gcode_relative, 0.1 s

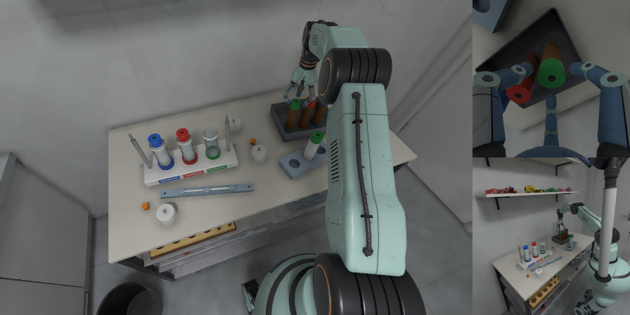R 609 -276 174, 0 0 -100, 93 37 0, 58, tips 0 -37 147, 32 19 146, -32 18 147. Base. Head -19 55. Camera 38 186 747, 54 -19 -82, -33 -95 0

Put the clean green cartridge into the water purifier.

G91 G1 X-10.1 Y0.3 Z8.2 A0.0 B-0.1 C-0.5 S57.8
